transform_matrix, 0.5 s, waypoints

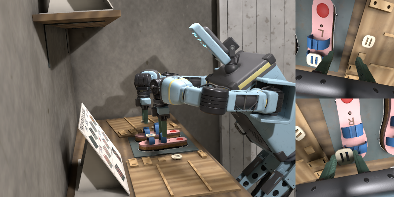R 565 -129 108, 1 -1 -100, -3 100 -1, 42. L 523 125 112, 0 0 -100, 0 100 0, 57. Base. Camera 794 1574 559, -14 -97 -19, -99 16 -6
right matrix: -1.000 -0.028 0.011 0.565 -0.028 1.000 -0.007 -0.129 -0.011 -0.007 -1.000 0.108; gripper: 0.042
left matrix: -1.000 0.000 0.003 0.523 0.000 1.000 0.004 0.125 -0.003 0.004 -1.000 0.112; gripper: 0.057
base: 0.000 0.000 0.000

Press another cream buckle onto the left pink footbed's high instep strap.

right matrix: -1.000 -0.015 0.017 0.567 -0.015 1.000 -0.004 -0.093 -0.017 -0.004 -1.000 0.103; gripper: 0.034
left matrix: -1.000 0.001 0.000 0.484 0.001 1.000 0.000 0.203 0.000 0.000 -1.000 0.073
